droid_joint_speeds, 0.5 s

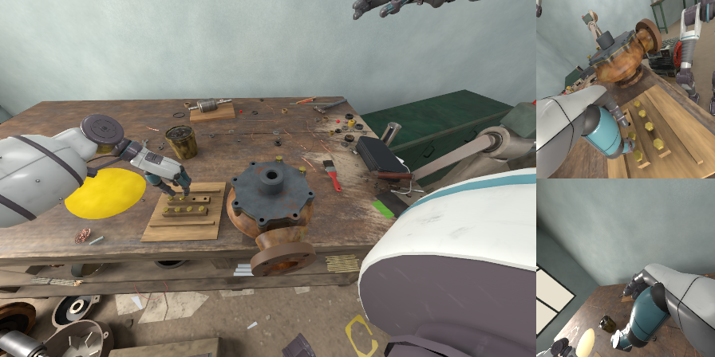R joints 33 137 -50 88 -134 -66 -34, 547 -679 507, 31 87 -38, 94 -34 -2, 84, tips 21 6 153, 30 110 155, 6 110 155. L joints 105 27 -85 84 116 -76 -75, 687 -41 72, -2 -3 -100, 59 80 -4, 12, tips 21 -35 153, 23 -81 155, 8 -54 93. Torso joints 426. Base. Head -38 48. Camera 202 -49 557, 52 -42 -74, -62 -78 0

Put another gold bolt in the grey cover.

[0.00, 0.00, 0.00, 0.00, 0.00, 0.00, 0.00, 0.30, 0.000, 0.000, 0.000, 0.000, 0.000, 0.000, 0.000, 0.000, 0.000, -0.05, -0.01, 0.00, -0.03, -0.03, 0.02, -0.03, 0.90, 0.000, 0.000, 0.000, 0.000, 0.000, 0.000, 0.000, 0.000, 0.000, 0.000, 0.000, 0.000, 0.000, 0.00, 0.00]
